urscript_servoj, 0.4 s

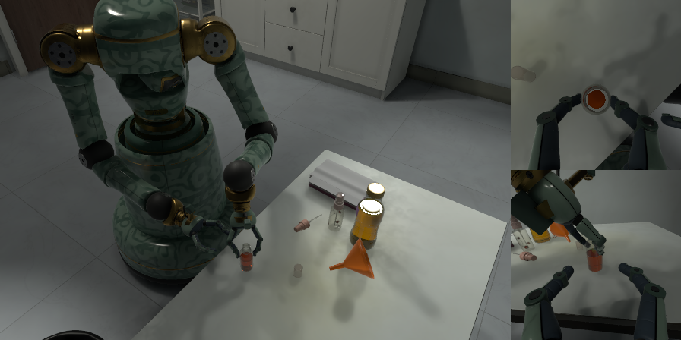R joints 26 4 -43 86 59 -9 37, 451 131 61, 64 76 -13, 77 -64 0, 47, tips 0 -29 97, 0 29 97. L joints 29 25 -17 110 15 -80 113, 490 185 57, 53 0 -85, 0 -100 0, 24, tips 0 18 96, 0 -17 97. Torso joints 39. Camera 1008 124 730, -76 12 -64, 16 99 0
servoj([0.4604, 0.0619, -0.7531, 1.5026, 1.0246, -0.1631, 0.6535]) # right
rq_move(112) # right
set_thumb([0.000, -0.029, 0.097]) # right
set_index([0.000, 0.029, 0.097]) # right
servoj([0.5029, 0.4295, -0.2915, 1.9178, 0.2574, -1.3913, 1.9722]) # left
rq_move(182) # left
set_thumb([0.000, 0.018, 0.096]) # left
set_index([0.000, -0.017, 0.097]) # left
set_torso([0.039])

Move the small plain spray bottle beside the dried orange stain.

servoj([0.4610, 0.0624, -0.7539, 1.5023, 1.0254, -0.1623, 0.6534]) # right
servoj([0.4918, 0.4206, -0.2965, 1.8818, 0.2450, -1.3477, 1.9675]) # left
rq_move(227) # left
set_thumb([0.000, 0.006, 0.092]) # left
set_index([0.000, -0.001, 0.091]) # left
